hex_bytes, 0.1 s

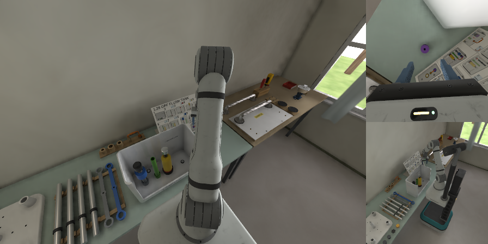R 107 638 627, -1 100 -1, -99 -1 11, 64. Base. Head -32 45. Camera 848, 0 71 71, 100 0 0

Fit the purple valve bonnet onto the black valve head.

7E27DF9307F780A8246AA800800800800800
